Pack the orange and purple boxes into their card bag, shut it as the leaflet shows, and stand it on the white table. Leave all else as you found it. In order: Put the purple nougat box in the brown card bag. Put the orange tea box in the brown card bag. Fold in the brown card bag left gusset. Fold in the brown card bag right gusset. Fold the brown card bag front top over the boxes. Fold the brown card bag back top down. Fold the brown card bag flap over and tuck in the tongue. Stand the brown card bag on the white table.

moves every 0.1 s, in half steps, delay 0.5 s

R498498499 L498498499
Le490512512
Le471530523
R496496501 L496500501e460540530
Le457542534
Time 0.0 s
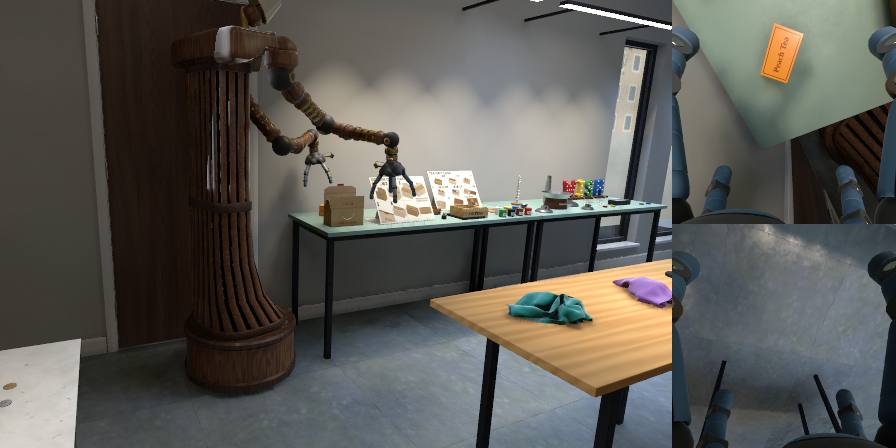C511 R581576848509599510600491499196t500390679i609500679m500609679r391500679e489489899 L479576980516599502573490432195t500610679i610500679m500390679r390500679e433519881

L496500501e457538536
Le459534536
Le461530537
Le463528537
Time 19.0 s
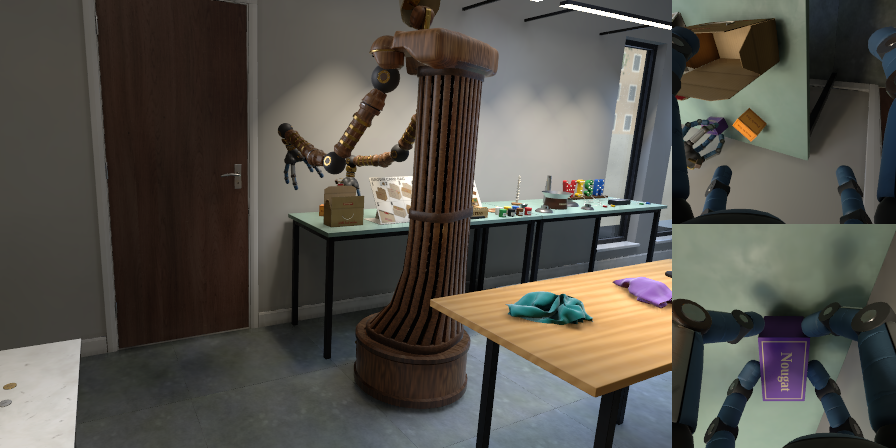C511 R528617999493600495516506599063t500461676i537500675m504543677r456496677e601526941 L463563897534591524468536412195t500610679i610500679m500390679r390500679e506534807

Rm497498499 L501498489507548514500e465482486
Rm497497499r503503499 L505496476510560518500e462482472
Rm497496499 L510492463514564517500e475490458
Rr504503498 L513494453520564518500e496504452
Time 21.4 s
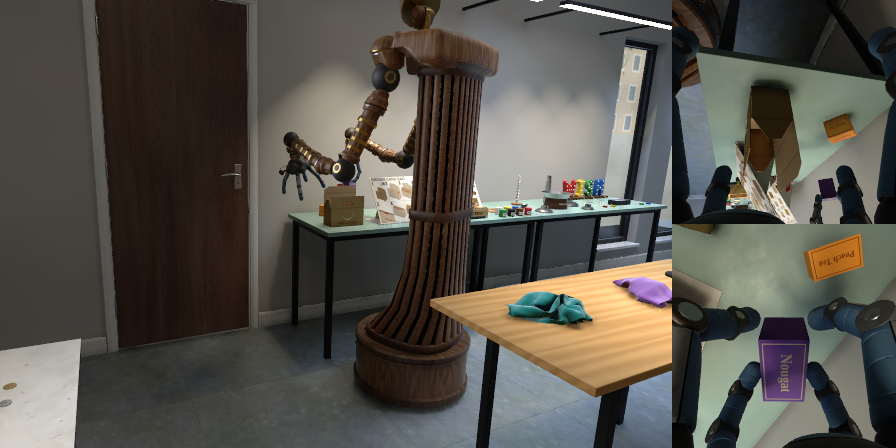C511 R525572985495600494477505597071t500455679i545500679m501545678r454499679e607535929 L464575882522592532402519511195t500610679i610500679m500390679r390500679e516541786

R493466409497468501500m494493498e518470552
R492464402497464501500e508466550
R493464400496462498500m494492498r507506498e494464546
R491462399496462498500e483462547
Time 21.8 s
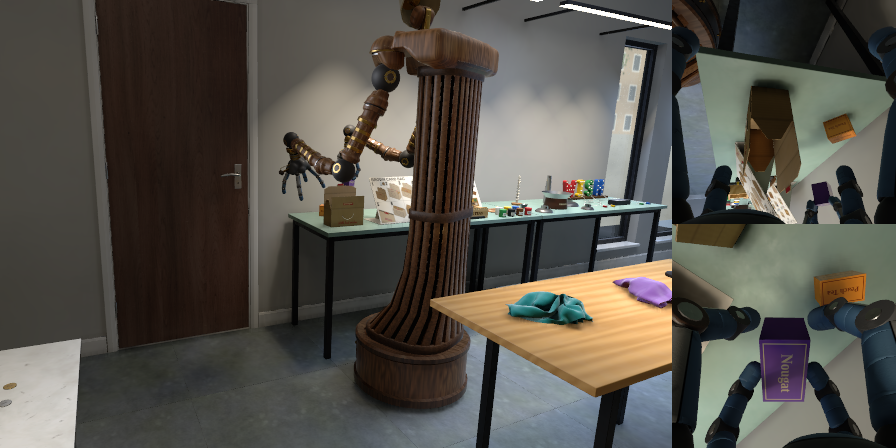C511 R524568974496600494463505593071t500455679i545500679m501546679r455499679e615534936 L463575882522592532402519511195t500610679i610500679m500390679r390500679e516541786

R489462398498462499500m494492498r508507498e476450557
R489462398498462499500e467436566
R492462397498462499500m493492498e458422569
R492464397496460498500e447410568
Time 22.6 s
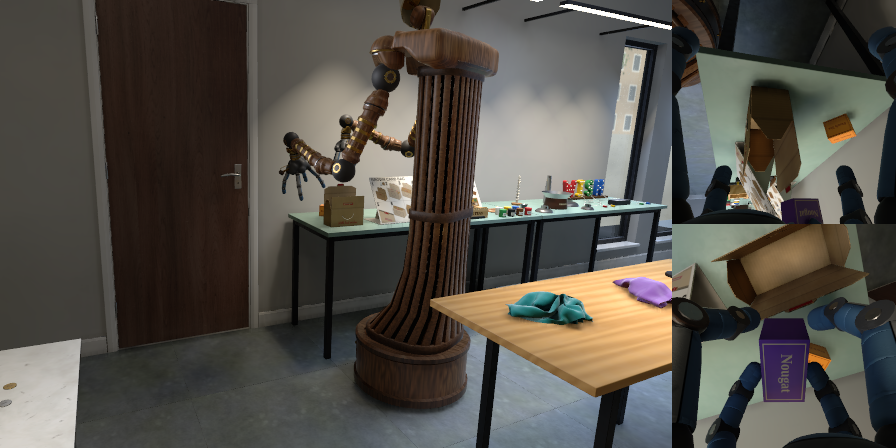C511 R520553934501600493422505562072t500455679i545500679m501546679r454500679e616518957 L463575882522592532402519511195t500610679i610500679m500390679r390500679e516541786

R500530471e491508491
R502510490
hold
Rm493490497r510506497
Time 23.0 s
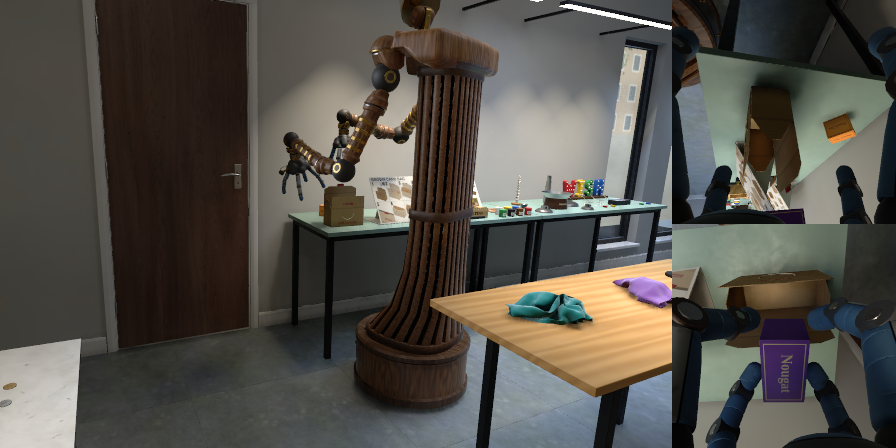C511 R518548913503600494407505535072t500455679i545500679m500547679r454500679e603498970 L463575882522592532402519511195t500610679i610500679m500390679r390500679e516541786

hold
Rr510506496
Rm493489496 L503498499
hold
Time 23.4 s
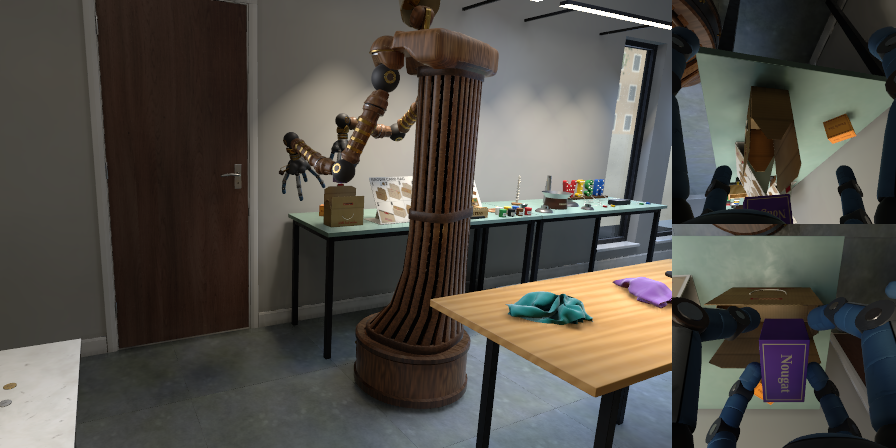C511 R517554906504600493405506531072t500455679i545500679m500546679r454500679e599497969 L463575882522592532402519511195t500610679i610500679m500390679r390500679e516541786

hold
hold
R502522505500500500500
R500548509r510507497
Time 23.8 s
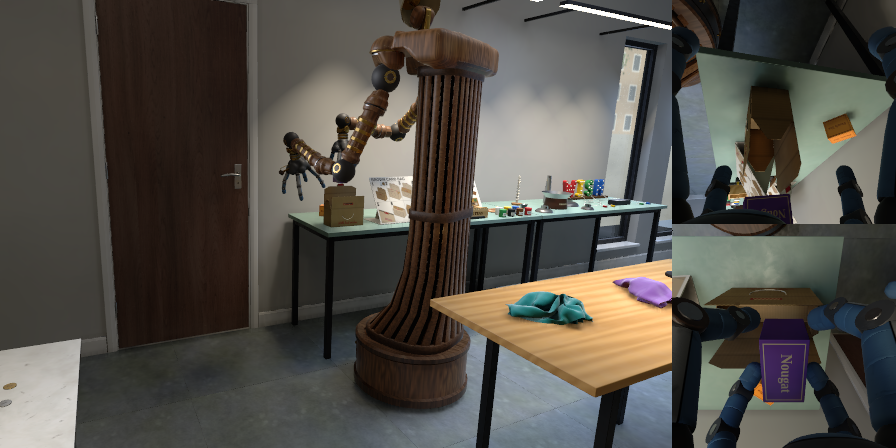C511 R517554906504600493405506531072t500455679i545500679m500546679r454500679e599497969 L463575882522592532402519511195t500610679i610500679m500390679r390500679e516541786

R500560509m493489497
R500560509500500500500r511507497
R502562505e510516492
R504562502
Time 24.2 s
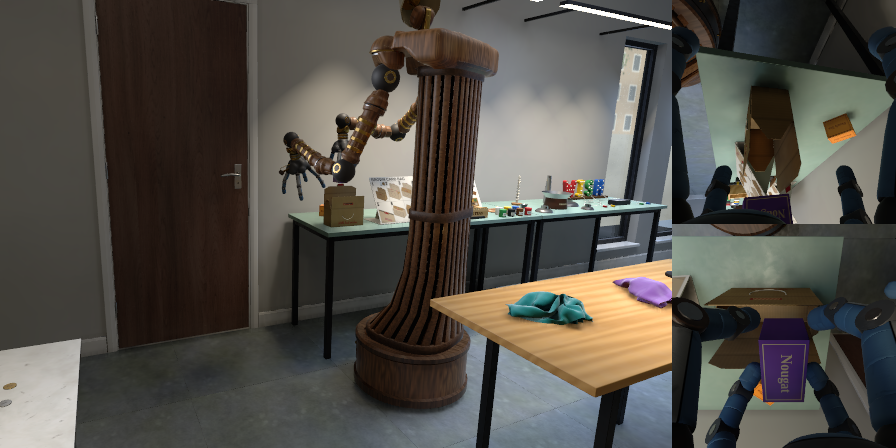C511 R517554906504600493405506531071t500455679i545500679m500546679r454500679e599497969 L464575882522592532402519511195t500610679i610500679m500390679r390500679e516541786

R503562499
R503562499
R503562499
R502562501m493489496e502516486
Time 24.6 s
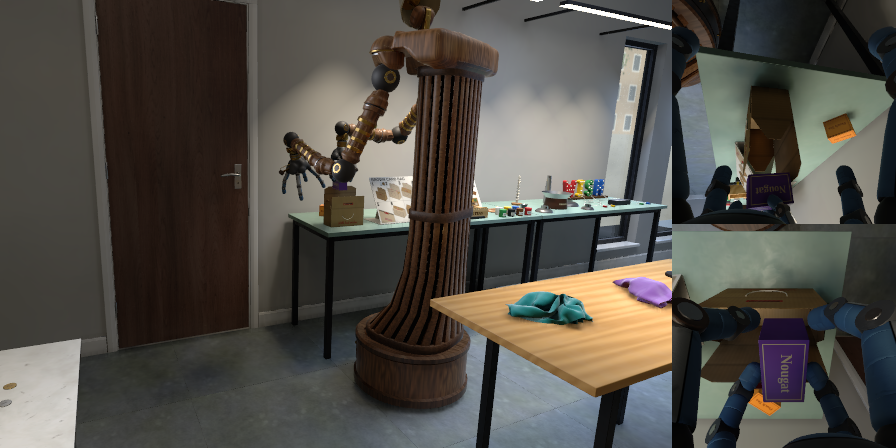C511 R516566908504600492405507531071t500455679i545500679m500546679r454500679e602502967 L464575882522592532402519511195t500610679i610500679m500390679r390500679e516541786

R503564499r512507496e500516487
R503562499e500518485
R503562499e501520483
R503562499e499518482 L503498499
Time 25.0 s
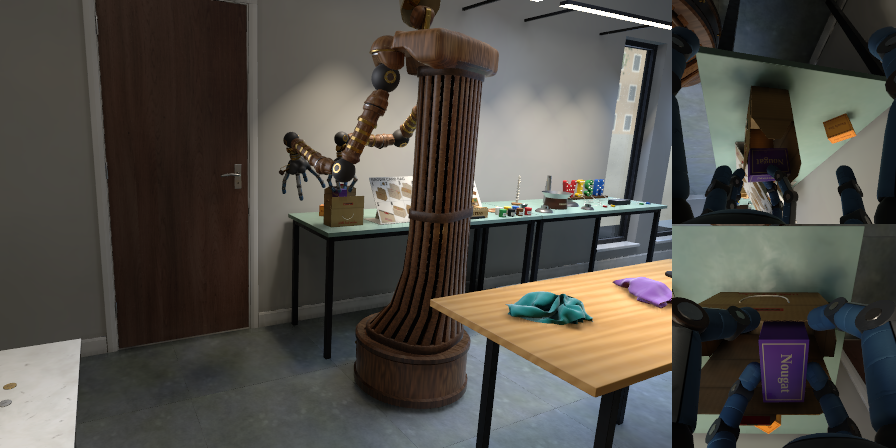C511 R517580908505600492405507531071t500455679i545500679m500545679r454500679e604506964 L464575882522592532402519511195t500610679i610500679m500390679r390500679e517541786

R503562499r512508496
R502558501m492489496
R503544499
R503530499
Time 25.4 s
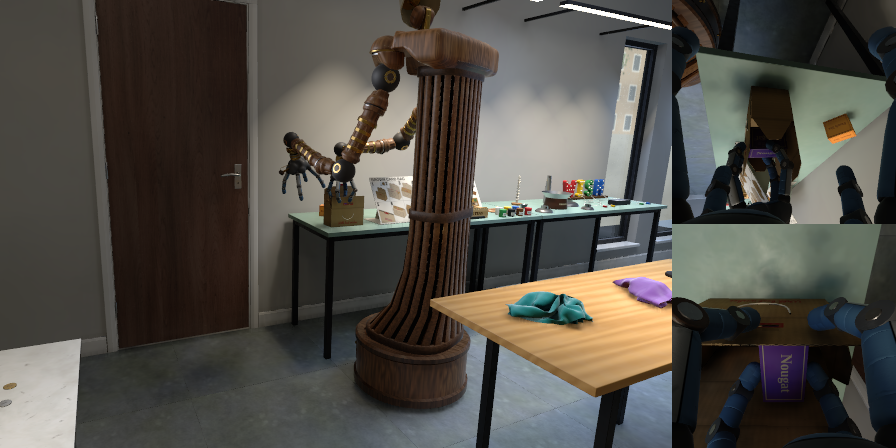C511 R517595908505600492405507531071t500455679i545500679m500545679r454500679e605510961 L464575882522592532402519511195t500610679i610500679m500390679r390500679e516541786

R503522499
R503520499t500497500i503500500m492493496r509508496
R502510495t500496500i504500500r508508496
R505500494t500497500i503500500m492494496
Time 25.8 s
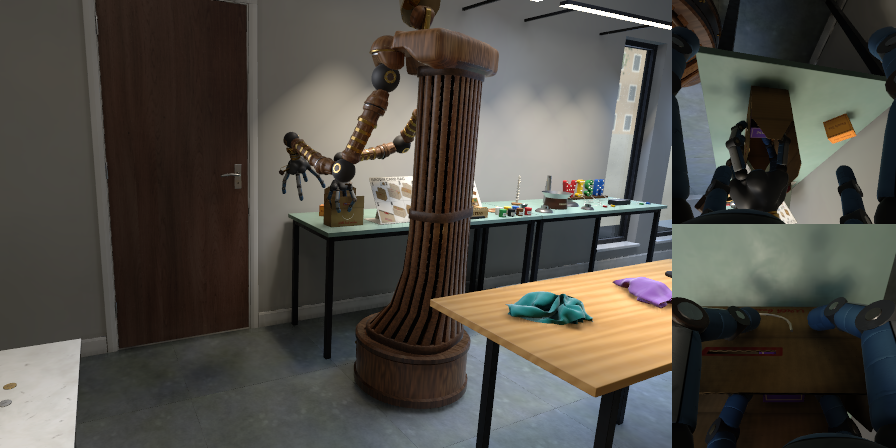C511 R517609908505600492405507531071t500455679i545500679m500545679r454500679e605515957 L464575882522592532402519511195t500610679i610500679m500390679r390500679e517541786

R506496492t500494500i507500500m493499497r502507497
R507498490t500497500i503500500m493497498r504507497
R507498490t500493500i508500500m494503499r497506498
R508498493t500497500i503500500m496500499r500505499
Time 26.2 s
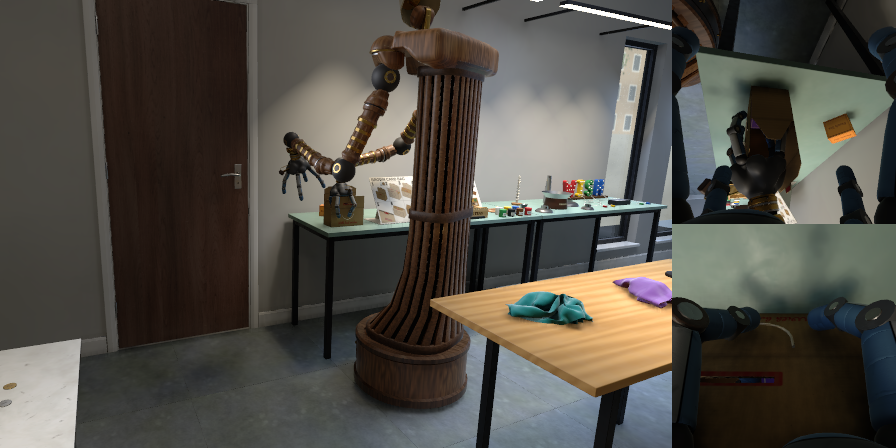C511 R517615908504600492405507531072t500454679i546500679m500546679r454500679e605517955 L464575882522592532402519511195t500610679i610500679m500390679r390500679e517541786

R508498497t500493500i508500500m497506500r494503500
R507498499t500494500i506500500m498506500r493502500
Rm499507500r492501500
Rm500506500r494497501
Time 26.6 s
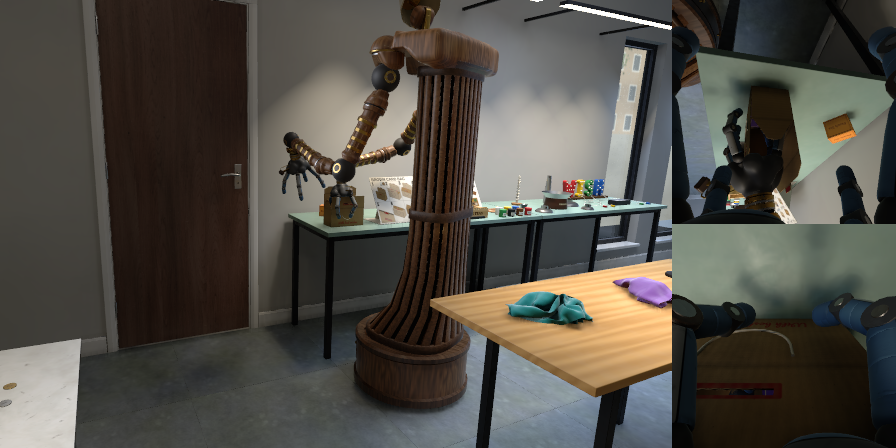C511 R518616906504600492405506531082t500448679i552500679m497550677r451502678e606518954 L464575882522592532402519511195t500610679i610500679m500390679r390500679e517541786

Rm504503501r496495501
Rm505501501r498495501
Rm505500501
hold
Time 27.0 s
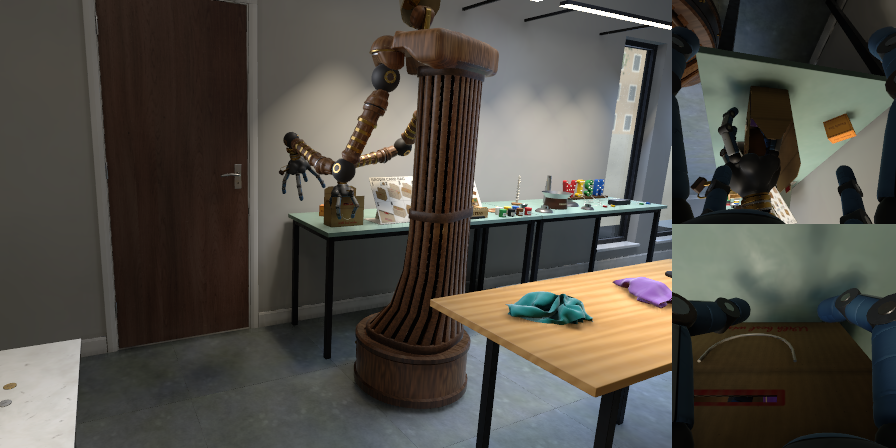C511 R519615906504600492405506531095t500441679i558500679m495556678r445506677e607518954 L464575882522592532402519511195t500610679i610500679m500390679r390500679e517541786

R504498502
hold
hold
hold
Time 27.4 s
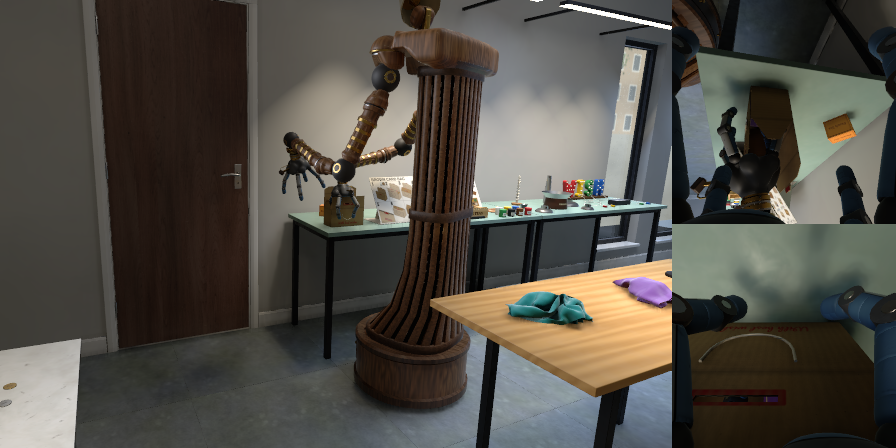C511 R519615906504600492405506531102t500439679i560500679m497561678r439502678e607518954 L464575882522592532402519511195t500610679i610500679m500390679r390500679e516541786

R503454499e496482518
R503408499e497468531
R502388501e496464533
R503390499t500499500i501500500m500501500e491468529
R502392501e488468525
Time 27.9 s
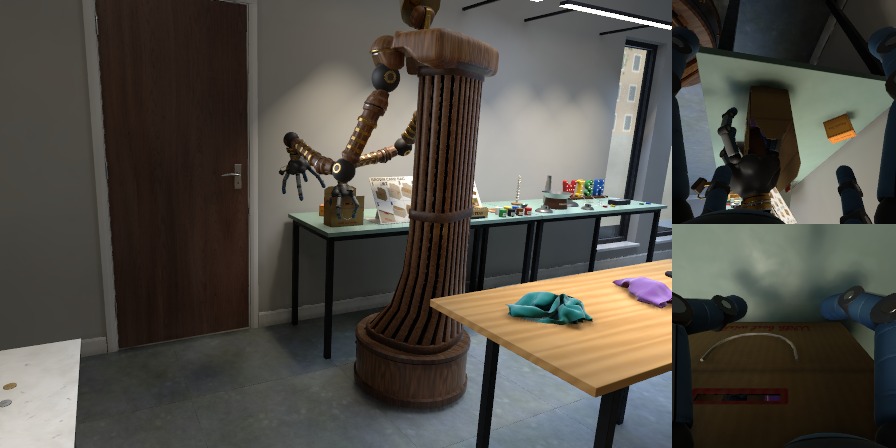C511 R519615906504600492405506531102t500439679i560500679m500561679r439501678e607518954 L464575882522592532402519511195t500610679i610500679m500390679r390500679e516541786

R501392503e487466525
R498392508i501500500e486462526
R495396520498498499500e485458528
R491414549500486500500
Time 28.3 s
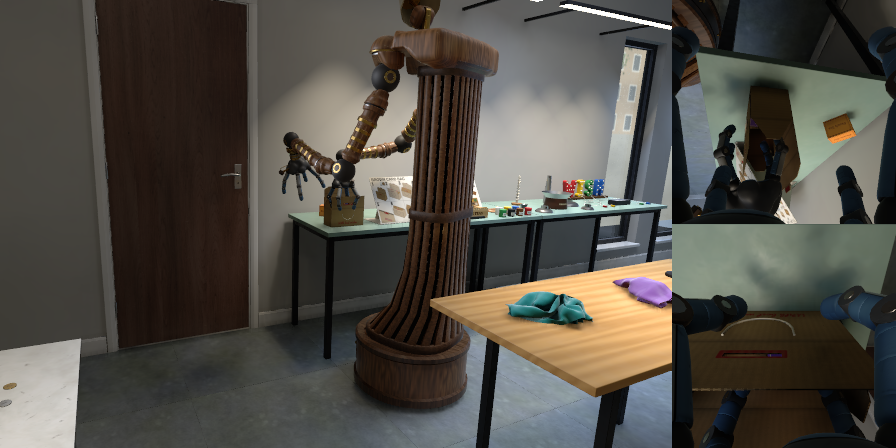C511 R519600906504600493405506531102t500439679i560500679m500561679r439501678e607513959 L464575882522592532402519511195t500610679i610500679m500390679r390500679e517541786

R486436575501474498500
R482466593499468497500
R480492601498466499500
R479506603500466500500
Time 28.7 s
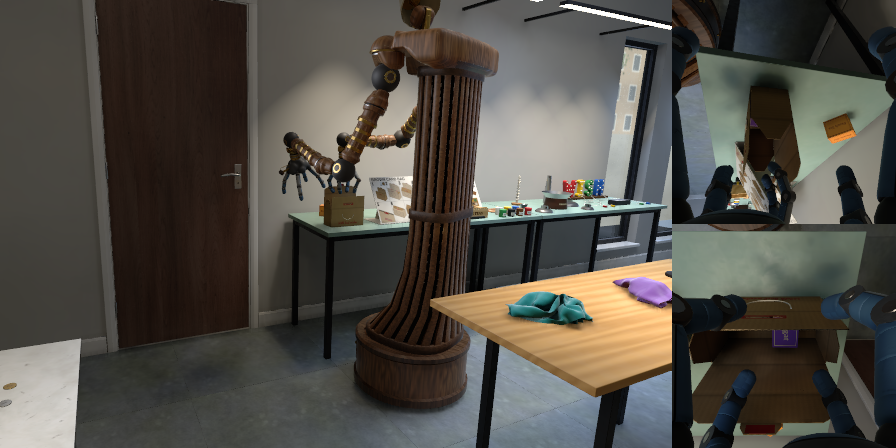C511 R519577907504600492405506531104t500438679i561500679m500562679r439501678e606506965 L464575882522592532402519511195t500610679i610500679m500390679r390500679e516541786

R479510603502466501500e497460521
R479512603502468501500e494462519
R479512603502468501500e492468514
R480512601502466501500e487472509
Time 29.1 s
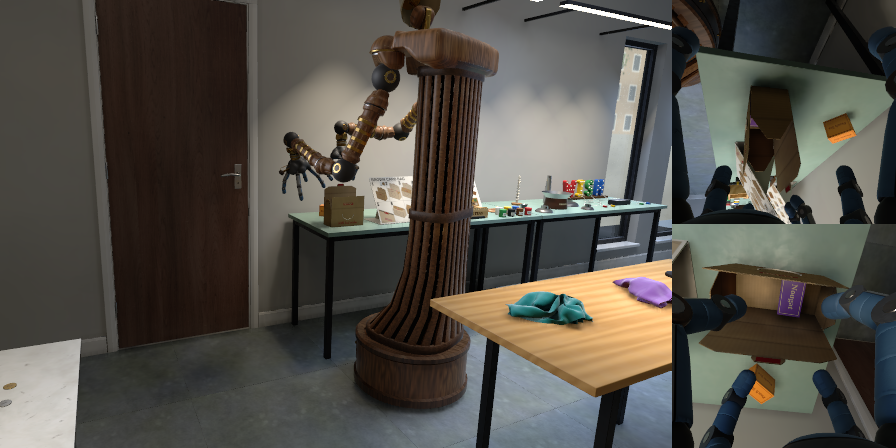C511 R516563921506600493401507515104t500438679i562500679m500562679r439501678e605495973 L464575882522592532402519511195t500610679i610500679m500390679r390500679e517541786

R480514601502466501500e484474506
R479524598502464501500e478482501
R481538590501462503500e471490496
R484558578502472501500
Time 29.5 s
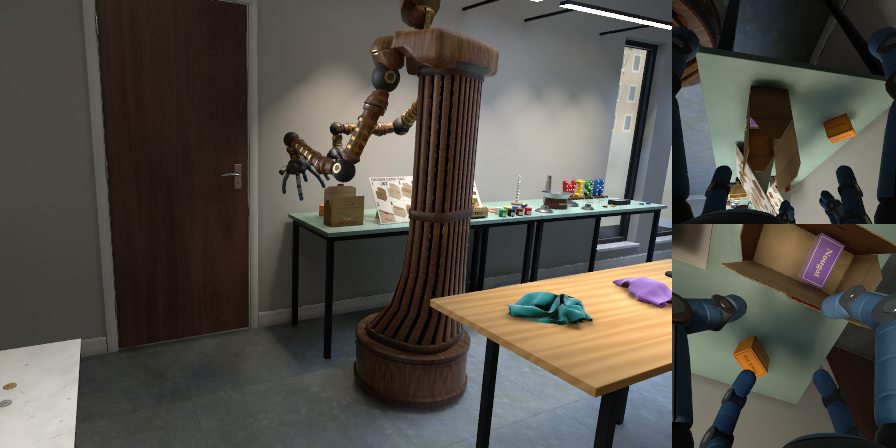C511 R511565944507600494401507490104t500438679i562500679m500562679r439501678e605487978 L464575882522592532402519511195t500610679i610500679m500390679r390500679e517541786

R489574563502486501500
R493592534504494502500
R498602514e472542465
R501606498e469544462
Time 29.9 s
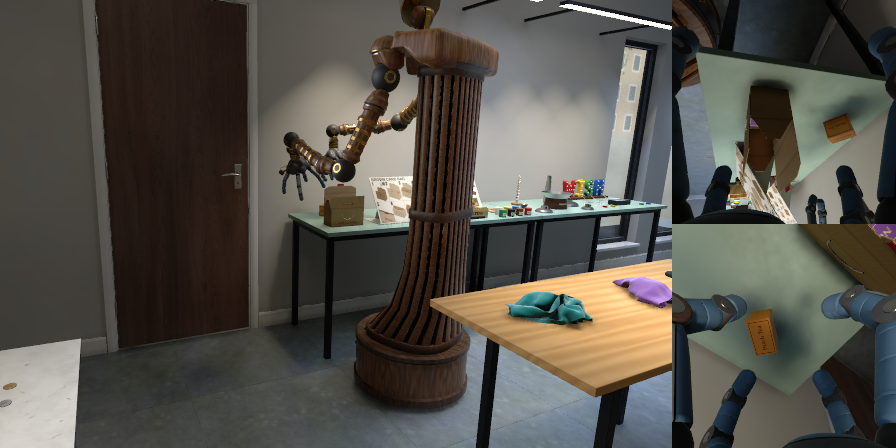C511 R506570967509600496407507464104t500438679i562500679m500562679r439501678e602481979 L464575882522592532402519511195t500610679i610500679m500390679r390500679e517541786

R502598495e470544460
R502562495
hold
R502500496
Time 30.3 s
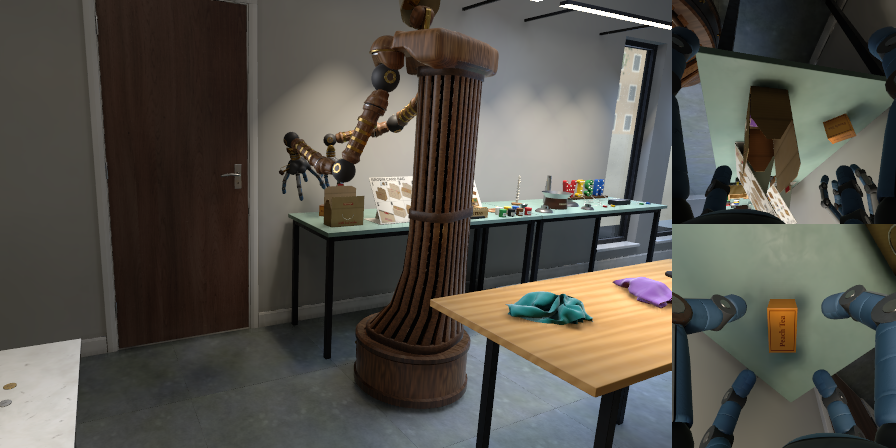C511 R503585981509599497413507451104t500438679i562500679m500562679r439501678e597485975 L464575882522592532402519511195t500610679i610500679m500390679r390500679e517541786

hold
hold
hold
hold
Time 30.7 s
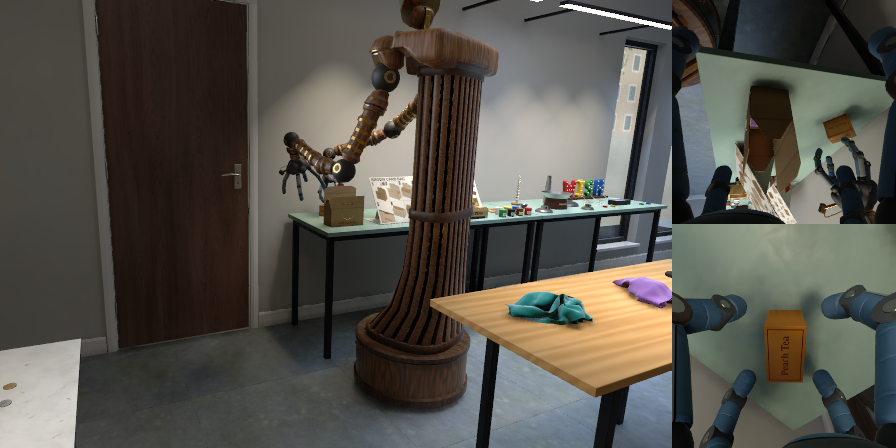C511 R503605981509600497413507451104t500438679i562500679m500562679r439501678e592493968 L464575882522592532402519511195t500610679i610500679m500390679r390500679e517541786

R502498496
hold
hold
hold
R503514499
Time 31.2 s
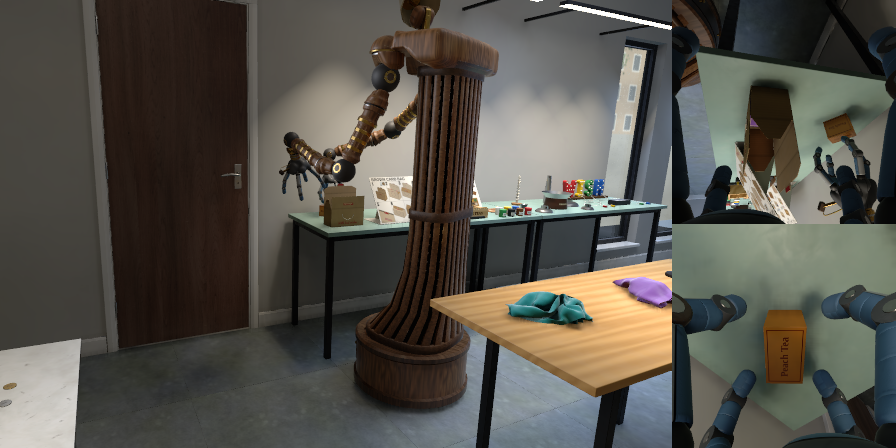C511 R503605981509600498413507451104t500438679i562500679m500562679r439501678e592493968 L464575882522592532402519511195t500610679i610500679m500390679r390500679e517541786

R503532497t500503500i495500500m500495500r505499500
R503540497497502501500t500502500i498500500m500498500r502499500
R503534497i498500500m500498500
R503520497t500505499i493500499m500493499r506500499
Rt500501500i498500500m500498500r501500500
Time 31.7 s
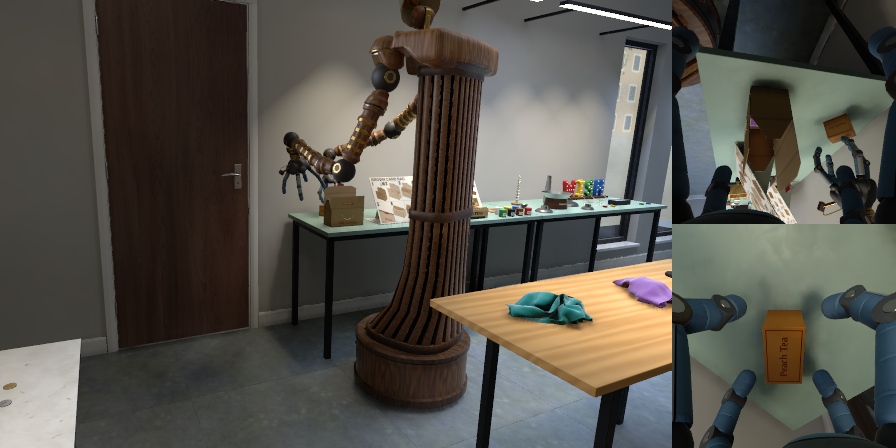C511 R503605981509600498413507451104t500438679i562500679m500562679r439501678e592493968 L464575882522592532402519511195t500610679i610500679m500390679r390500679e517541786

Rt500504499i494500499m500494499r506500499
Rt500501501i499500501m500499501r501500501
Rt500507501i493500501m500493501r507500501
Rt500510501i491500501m500491501r509500501
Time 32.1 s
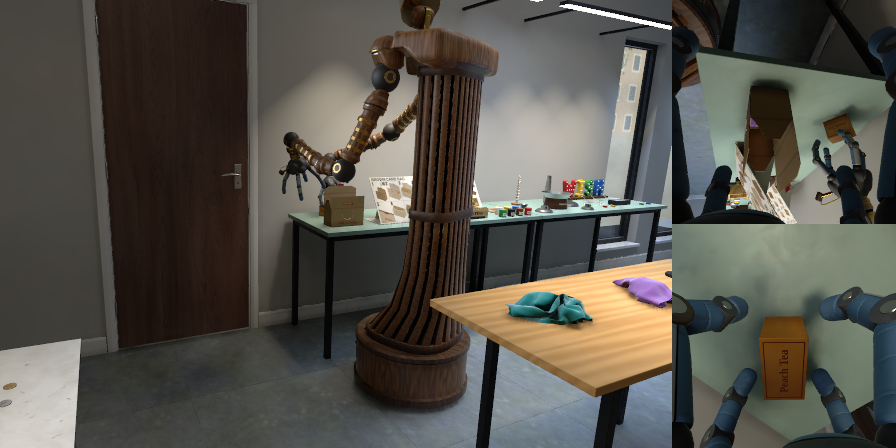C511 R503613981508600496413506452099t500440679i559500679m500559679r441500679e590497964 L464575882522592532402519511195t500610679i610500679m500390679r390500679e517541786

Rt500506500i495500500m500495500r505500500
Rt500506500i495500500m500495500r505500500
Rt500502499i496500499m499496499r504501499
Rt500505498i492500497m499491497r508501497
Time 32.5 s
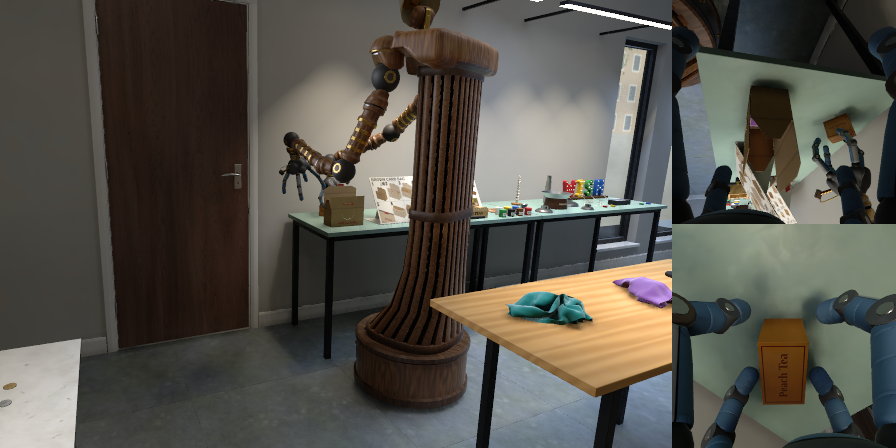C511 R503614981508600497413506452091t500444678i554500678m500554678r446500678e590498964 L464575882522592532402519511195t500610679i610500679m500390679r390500679e517541786

Rt500506497i490500496m499488496r511501496
Rt500500501i501500501m499498500r502501500
Rm497500501r501503501
Rt500497502m496501501r500504501
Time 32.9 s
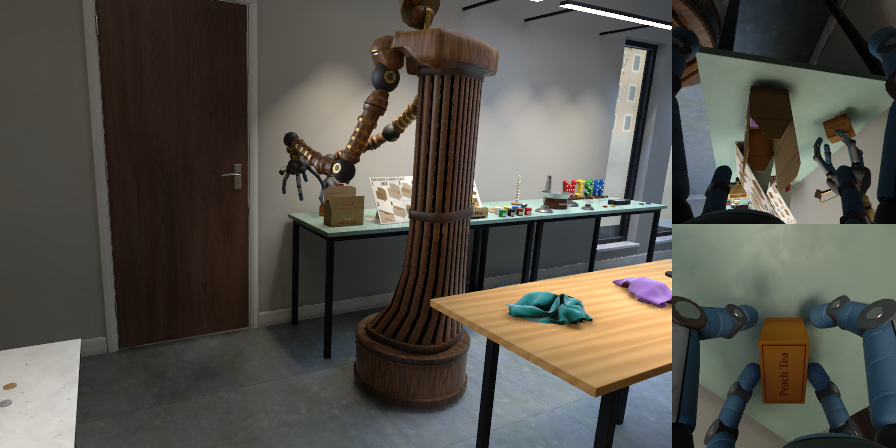C511 R503614981508600497413506452077t500452679i548500679m501548679r451499679e590498964 L464575882522592532402519511195t500610679i610500679m500390679r390500679e517541786

Rr502504500
Rm497499500
Ri501500500
Rm497497499r504503500
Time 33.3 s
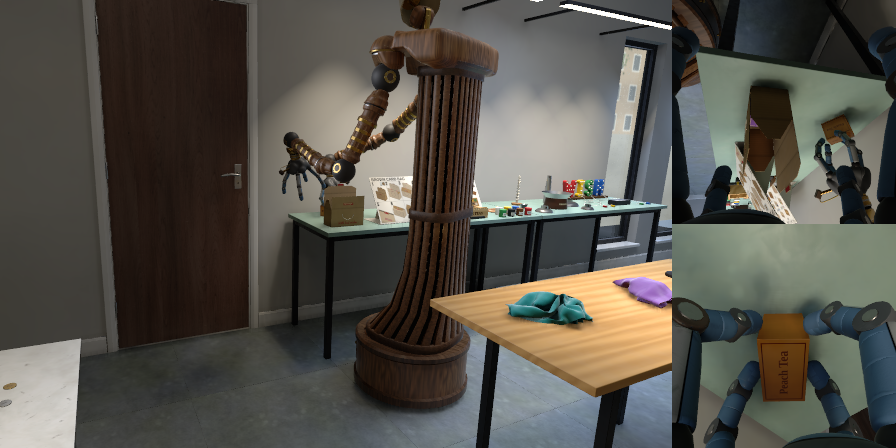C511 R503614981508600497413506452067t500458677i539500676m503544678r455497678e590498964 L464575882522592532402519511195t500610679i610500679m500390679r390500679e517541786

Rm497497499
Rm497496499r505503499
hold
Rm496495498
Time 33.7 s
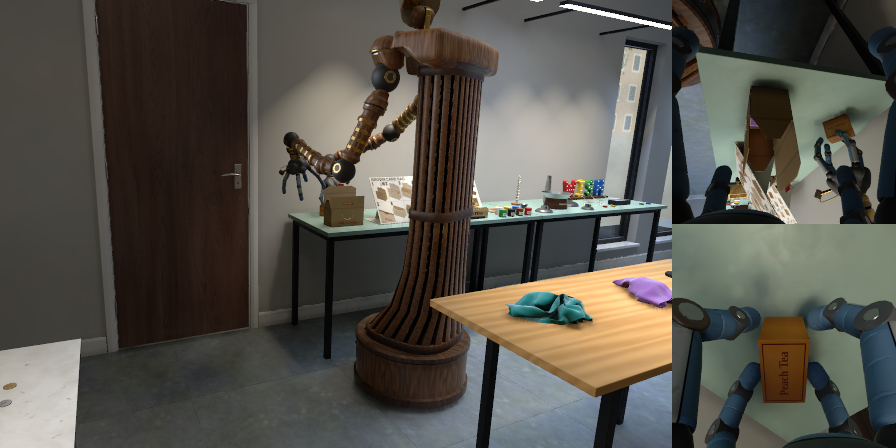C511 R503614981508600497413506452073t500455679i544500679m501547680r453499679e590498964 L464575882522592532402519511195t500610679i610500679m500390679r390500679e517541786

Rr505503498
Rr505504498
R501492498m496495498r506504498
R501480498m496494498
R503454499e505478518
R503420499r506504498e514464533
R501398498m496493499e518456537
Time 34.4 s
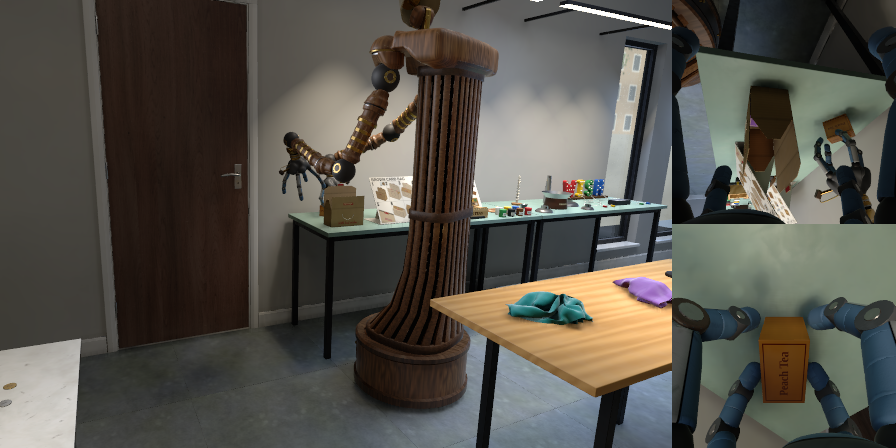C511 R503614981508600497413506452073t500455679i545500679m501547679r453499679e590498964 L464575882522592532402519511195t500610679i610500679m500390679r390500679e517541786

R503394499e515456533
R503394499r507504498e511456529
R501392498m495492498e507454527
R501392498e506454525
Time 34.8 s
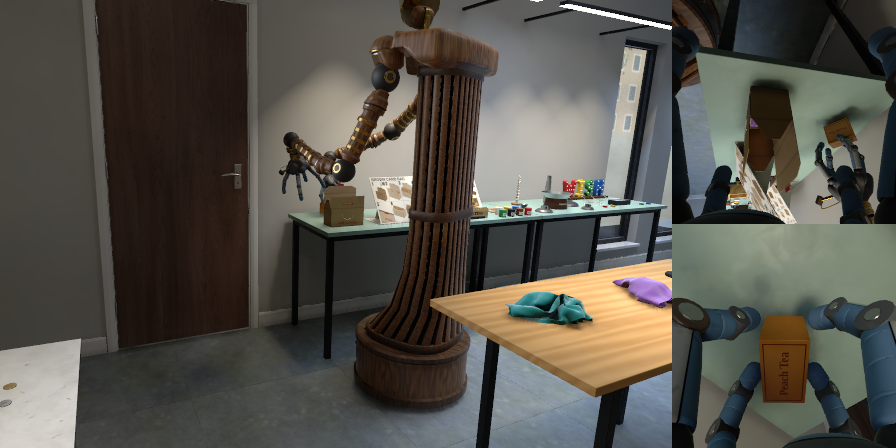C511 R503607981508600497412506452073t500455679i545500679m501547679r454499679e592496967 L464575882522592532402519511195t500610679i610500679m500390679r390500679e517541786

R502394496r507505498e503454521
R506396487e504456520
R513400471m495492497e509460519
R522416453501510498500
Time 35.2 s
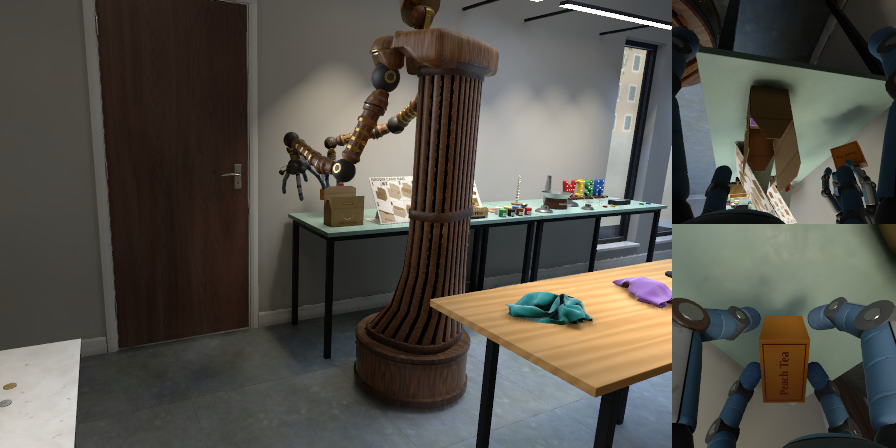C511 R504584981508600497412506452072t500455679i545500679m501547679r454499679e598486975 L464575882522592532402519511195t500610679i610500679m500390679r390500679e517541786

R530436430500528500500r508505497
R538460412498538499500
R543482405496538498500m494492497r508506497e522520499
R542494403496536498500e520524496
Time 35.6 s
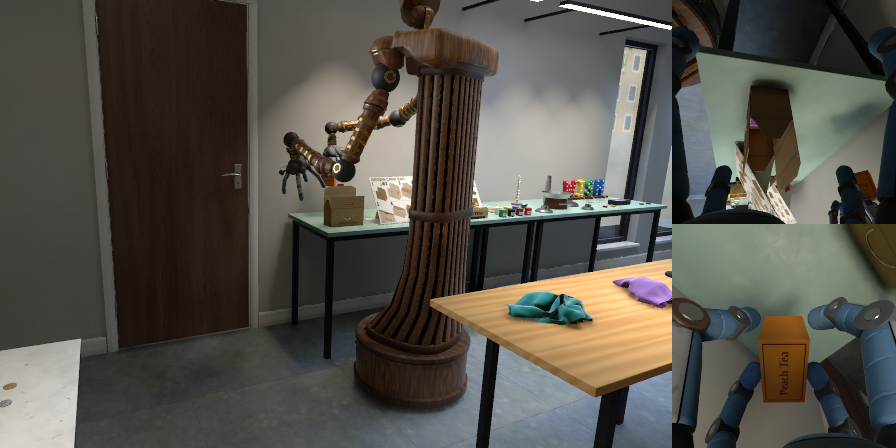C511 R504562979508600497413506452072t500455679i545500679m501546679r454499679e601476981 L464575882522592532402519511195t500610679i610500679m500390679r390500679e517541786

R543498401498536499500e517532492
R544500399498534499500e514536489
R543500401498534499500r509506498
R543498401498534499500m494491498
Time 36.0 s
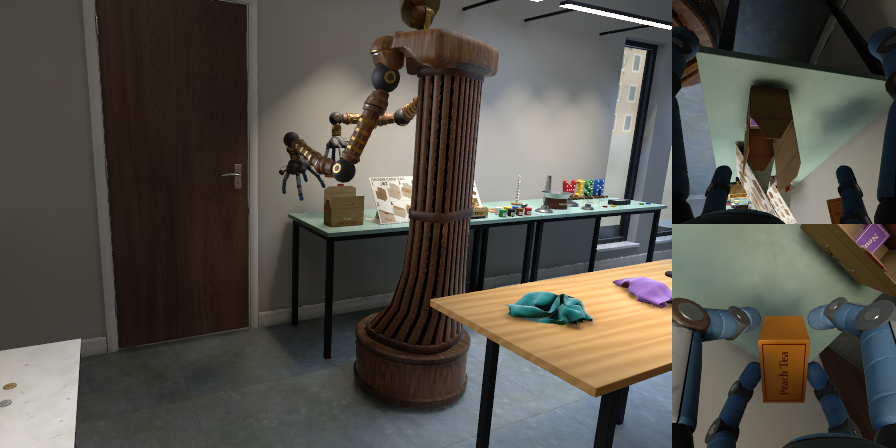C511 R511550964507600496405506471072t500455679i545500679m501546679r454499679e608474984 L464575882522592532402519511195t500610679i610500679m500390679r390500679e517541786

R542498403498534499500
R542498403498534499500r509507497e499536482
R544498404499534497500
R535498424498524499500m493491497
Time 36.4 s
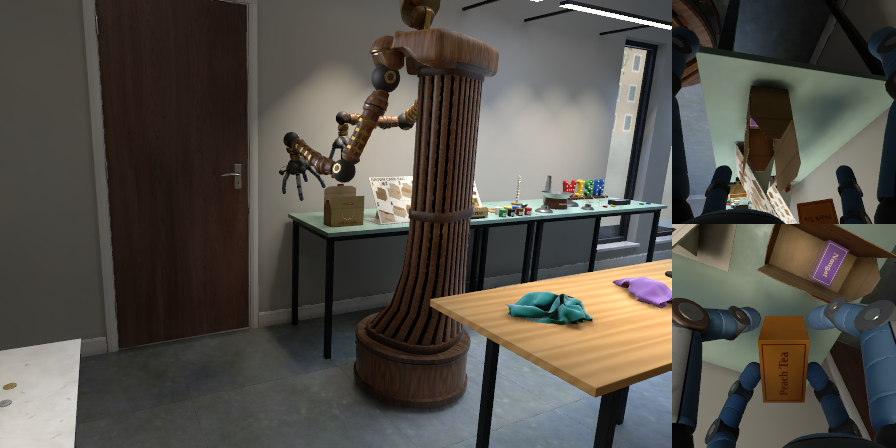C511 R520550943506600494400505497071t500455679i545500679m501546679r454499679e613480983 L464575882522592532402519511195t500610679i610500679m500390679r390500679e517541786

R517498462498512499500r510507497
hold
hold
hold
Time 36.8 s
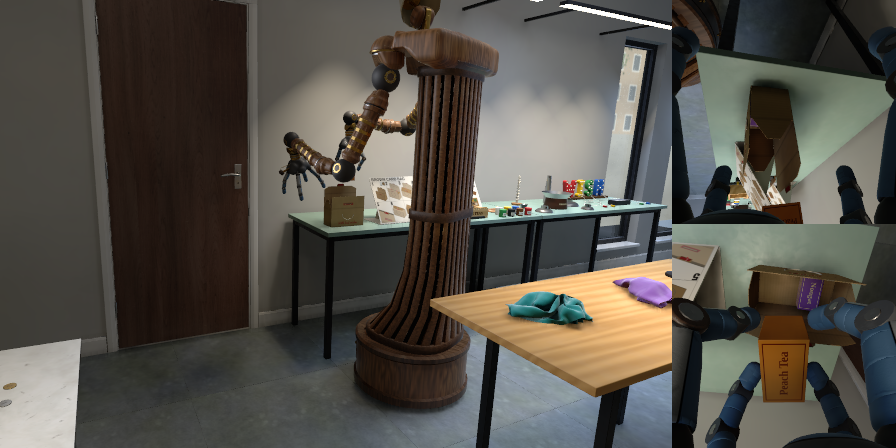C511 R529549922504600493403505523072t500455679i545500679m501546679r454499679e616489979 L464575882522592532402519511195t500610679i610500679m500390679r390500679e517541786

Rm493490497
R501500498r510508497
R500520500
R499546502
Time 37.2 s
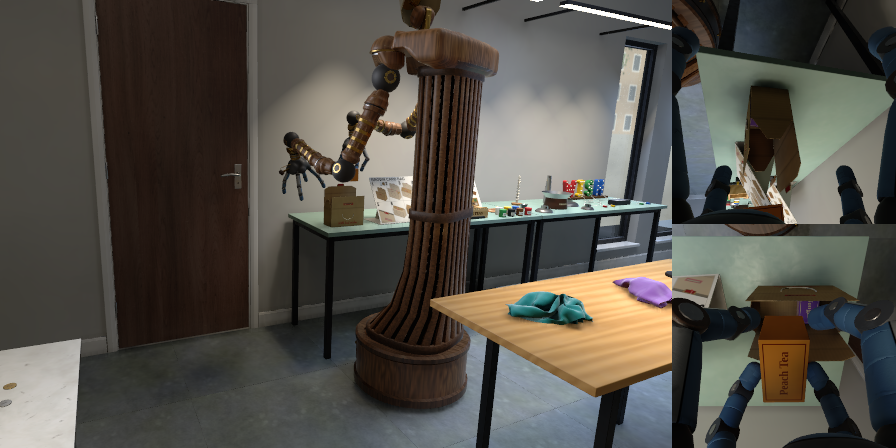C511 R532549914504600492405506531072t500455679i545500679m501546679r454499679e615493977 L464575882522592532402519511195t500610679i610500679m500390679r390500679e516541786

R500560504m492490496
R500560504502498501500e507516490
R500562500e504516491
R501564498r511508497e506520487
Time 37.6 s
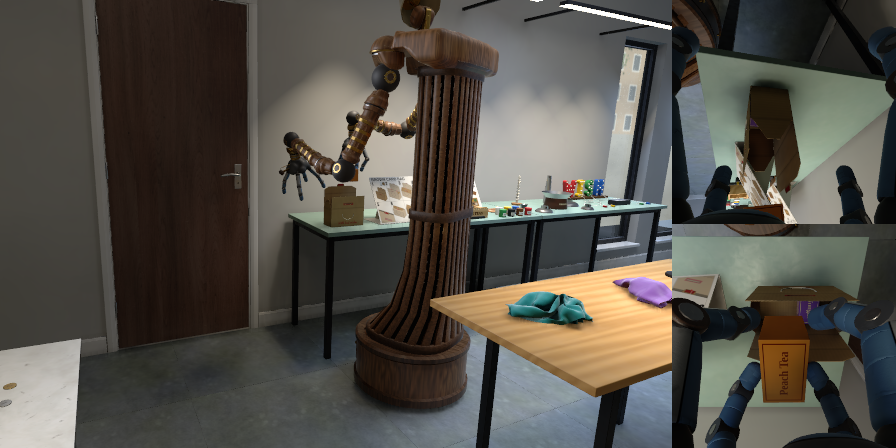C511 R532550915504600492405506531072t500455679i545500679m501546679r454500679e615493977 L464575882522592532402519511195t500610679i610500679m500390679r390500679e516541786

R503564499e508522486
R502564501m492490497e507522485
R503564499r511508496e505522485
R503564499m492489497e504522486
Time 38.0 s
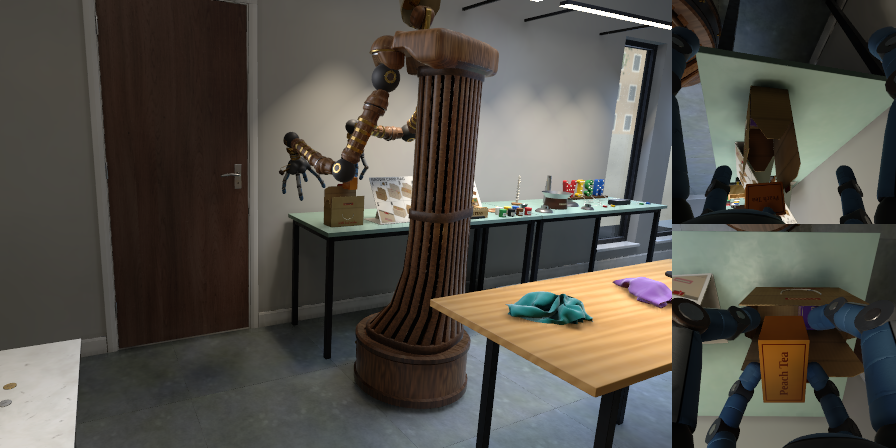C511 R531563915504600492405507530071t500455679i545500679m500546679r454500679e617497975 L464575882522592532402519511195t500610679i610500679m500390679r390500679e516541786

R501564498e503522484
R501564498r511508496e501522483
R502562501e501520483
R503564497m491489496e501522483
